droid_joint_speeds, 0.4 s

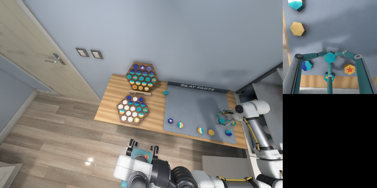R joints 119 81 -107 102 94 -95 44, 505 -553 25, 0 0 -100, 92 -39 0, 43, tips 0 -27 199, 24 14 200, -25 14 199. Torso joints 272. Base. Camera 130 6 879, 46 13 -88, 26 -97 -1

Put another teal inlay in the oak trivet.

[0.08, -0.03, 0.10, 0.09, 0.08, -0.17, 0.11, 0.84, 0.000, 0.000, 0.000, 0.000, 0.000, 0.000, 0.000, 0.000, 0.000, 0.000, 0.000, 0.000, 0.000]
